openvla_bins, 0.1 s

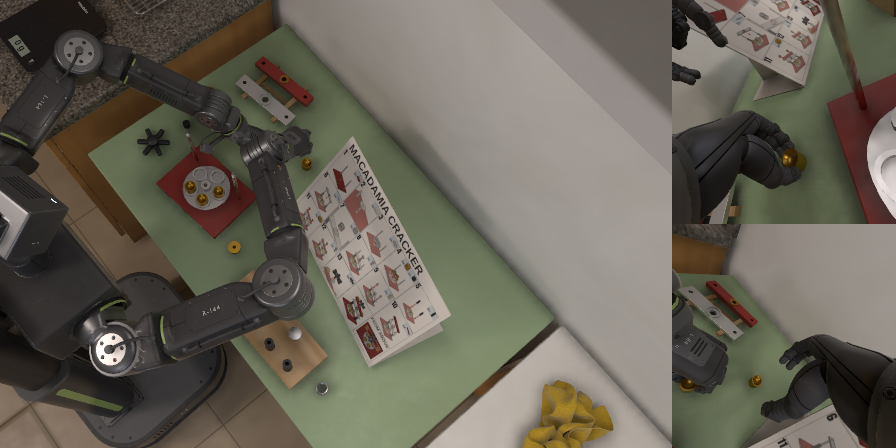R -101 -162 1529, -5 33 94, 62 -73 29, 54, tips 13 6 104, 20 73 106, 5 73 105, -9 34 56, -18 32 50. L -191 -155 1662, -5 32 94, -95 -31 6, 19, tips 12 -20 105, 20 -52 106, 5 -51 106, -8 -34 55, -18 -33 50. Base. Camera 1550, 4 -33 -94

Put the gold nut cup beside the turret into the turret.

128 128 128 128 128 128 173 128 128 128 128 128 128 128 128 128 128 128 128 128 128 128 127 127 125 128 127 125 11 128 128 128 128 128 128 128 128 128 128 128 127 129 128 128 128 128 128
